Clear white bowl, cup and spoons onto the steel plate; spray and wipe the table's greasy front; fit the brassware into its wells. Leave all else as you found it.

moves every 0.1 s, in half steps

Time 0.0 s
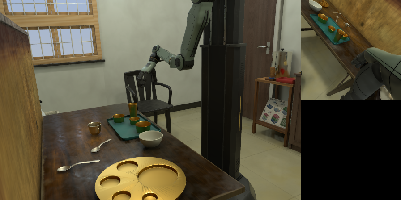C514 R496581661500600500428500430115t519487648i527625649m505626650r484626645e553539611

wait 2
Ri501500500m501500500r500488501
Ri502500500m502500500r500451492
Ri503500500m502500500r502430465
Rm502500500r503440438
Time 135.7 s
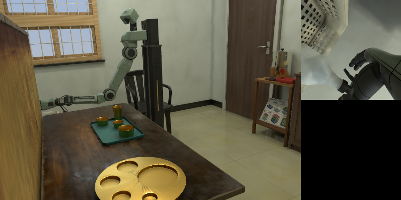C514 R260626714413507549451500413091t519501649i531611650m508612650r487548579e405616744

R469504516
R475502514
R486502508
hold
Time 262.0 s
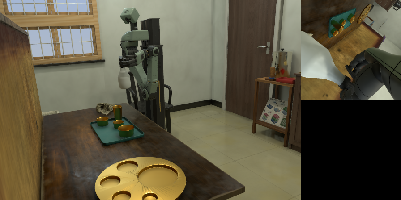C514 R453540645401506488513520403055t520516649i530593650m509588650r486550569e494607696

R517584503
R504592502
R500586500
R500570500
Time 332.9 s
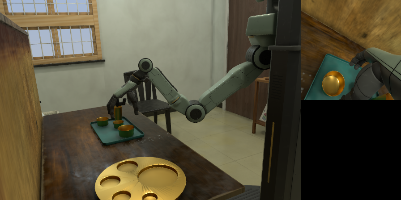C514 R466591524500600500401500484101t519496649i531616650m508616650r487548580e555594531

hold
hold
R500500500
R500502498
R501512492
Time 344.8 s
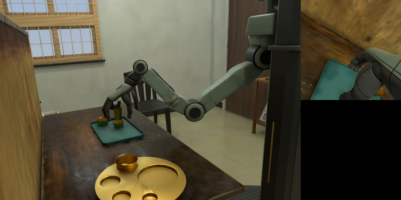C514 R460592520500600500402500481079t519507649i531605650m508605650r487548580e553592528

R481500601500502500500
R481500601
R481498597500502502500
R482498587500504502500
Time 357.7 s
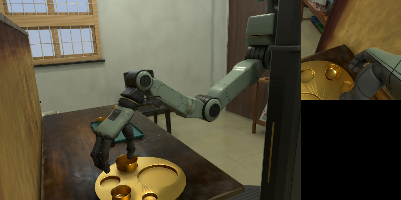C514 R473592413499600500428499430076t519508649i531604650m508604650r487548579e556574478

R483494601
R485494603502502498500
R485494603
R483494603
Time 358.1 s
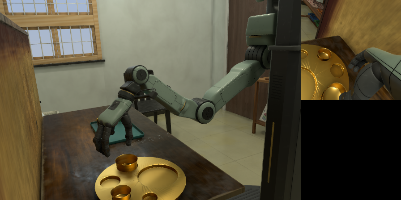C514 R470590435500600500428500431076t519508649i531604650m508604650r487548579e554581490

R483494603500502500500
R483494603
R483494601
R485494601
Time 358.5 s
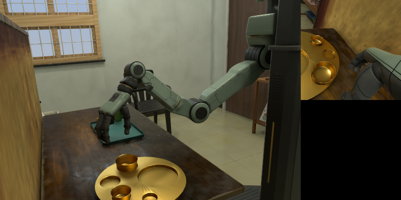C514 R466589458499600499427499432076t519508649i531604650m508604650r487548579e551584502

R485494601502502498500
R483494601
R483492601
R483492601500502500500
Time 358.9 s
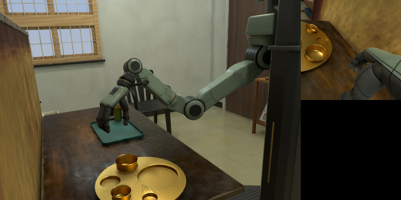C514 R462588480500600500426500432076t519508649i531604650m508604650r487548579e548584515

R485494601
R485494601500502498500
R483494601
R483494601500502500500
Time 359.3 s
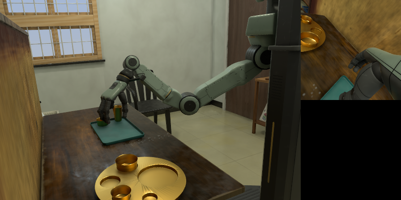C514 R459587503500600500426500433076t519508649i531604650m508604650r487548579e546581527

R485492603
R485494601
R485494601502502500500
R485494601
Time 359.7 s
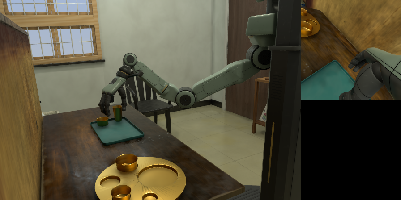C514 R455585526500600500425500434076t519508649i531604650m508604650r487548579e544577540

R485494601500502500500
R483492601
R483492601
R485492599502502500500
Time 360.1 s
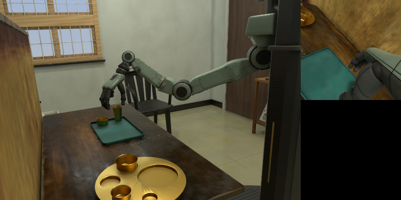C514 R451584548500600499424500435076t519508649i531604650m508604650r487548579e543569553

R485494599
R483494599500502502500
R486494589500502502500
R489494575
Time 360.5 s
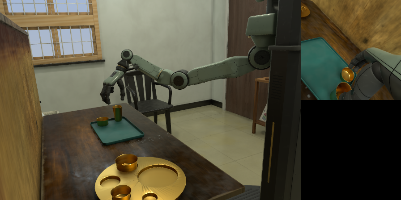C514 R448583570501600499424500435076t519508649i531604650m508604650r487548579e542556564

R491494555502502502500
R495496536
R496498518
hold
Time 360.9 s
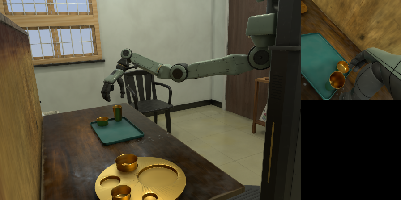C514 R447582579500600500423500436076t519508649i531604650m508604650r487548579e542548569

hold
hold
R503508492
R507516485
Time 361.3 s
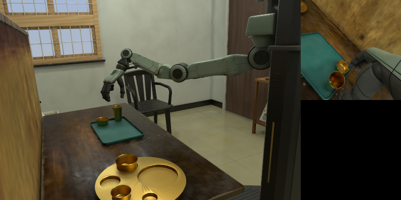C514 R447582578500600500423500436076t519508649i531604650m508604650r487548579e542550568

R510526479
R510534475
R508538483
R505540492
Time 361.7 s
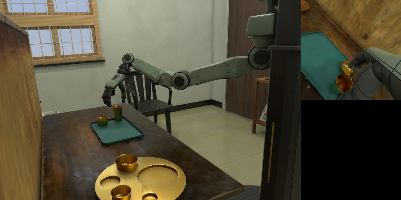C514 R449590574500600500423500436076t519508649i531604650m508604650r487548579e544560565

R502538498
R500538500
R500532500
R502524500
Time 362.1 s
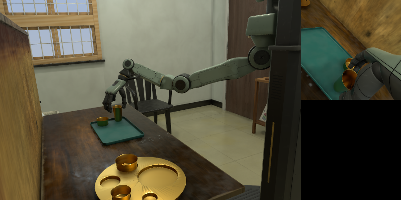C514 R449598573500600500423500436076t519508649i531604650m508604650r487548579e545564565

R500512500
R500504502
hold
hold
R500498500t500501500m500498500
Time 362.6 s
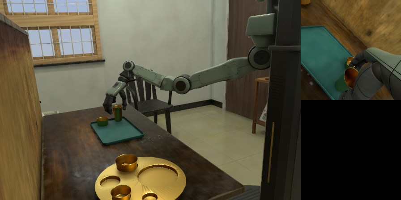C514 R449600574500600500423500436076t519508649i531604650m508604650r487548579e545565565

Rt500505500i500496500m500495500
Rt500508500i500493500m500491500
Rt500511500i500490500m500490500
Rt500511500i500489500m500489500
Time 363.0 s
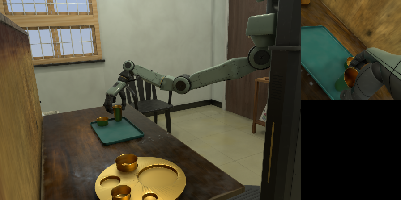C514 R449599574500600500423500436058t520518649i531595650m508594650r487548579e545565565

Rt500510500i500489500m500489500
Rt500509500i500489500m500489500
Rt500498500i500493500m500499500
Rt500502499i500498499m500500499
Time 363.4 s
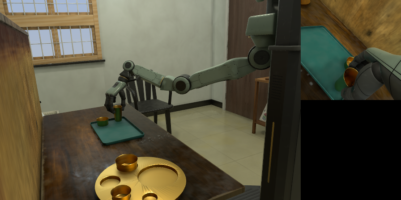C514 R449599574500600500423500436047t519520649i531586651m508587650r487548579e545565565

Rt501507499i499498499m500499499r500500498
Rt501513498i499497499m500496499r500500496
Rt501511498
Rt501512498i499494499m500494499r500500496
Rr500500497
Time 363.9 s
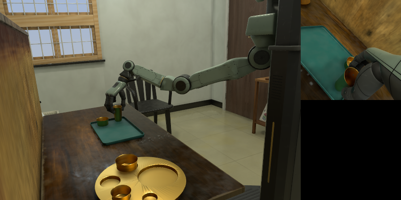C514 R449600574500600500423500436045t520523648i531588650m508587650r487548575e545565565

R500496500t501510499r500500497
R500486500r500501497
R500472500
R500454500t500511498r500501497
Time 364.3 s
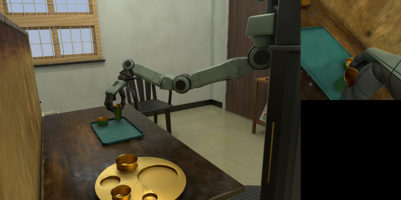C514 R449597574500600500423500436045t520522649i531587650m508586650r487549571e545563565

R502440496
R506438482r500501497
R509444465500498500500
R518468437500494498500
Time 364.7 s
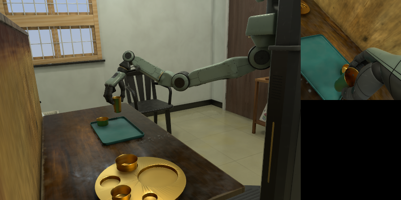C514 R450584570499600500423500436045t519522648i531587650m508586650r487550568e543561564

R524490412500492498500t501511499r500502499
R527502400500494498500
R527504398498494498500
R527504398498492500500
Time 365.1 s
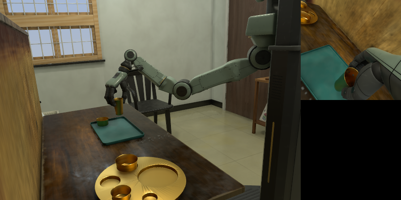C514 R455583549500600500427500432045t519522649i531587650m508586650r487552567e544571553

R527504398500492500500
R527504396500492498500
R527504396498492498500
R527504398498492498500
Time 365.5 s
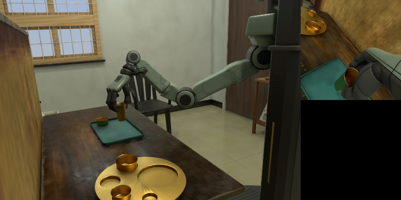C514 R461584526499600500431500428045t519522649i531587650m508586650r487552567e546579541

R527502398498492498500
R527502398500492500500
R527502398500492500500
R527502398498494498500
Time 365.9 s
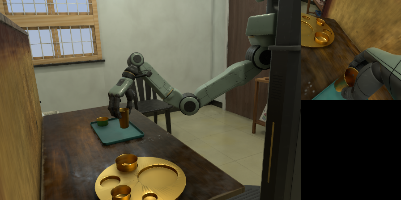C514 R468584503500600501435500424045t519522649i531587650m508586650r487552567e548584529

R527504400498494500500
R527504400500492500500
R527502398500492500500
R527502398498492500500
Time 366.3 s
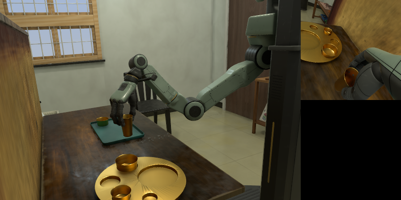C514 R474585480500600501439500421045t519522649i531587650m508586650r487552567e550587516

R529502400498492500500
R529502400500494500500
R527502398500494500500
R527502398498492500500
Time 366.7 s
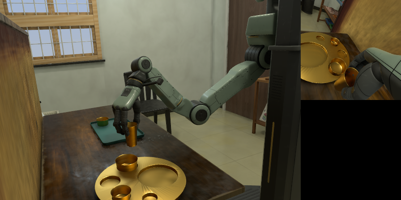C514 R480586458500600501444501417045t519522649i531587650m508586650r487552567e553587503

R527502400498492500500
R527502400500492500500
R527502398500494500500
R529502398498494500500i500494499m499494498
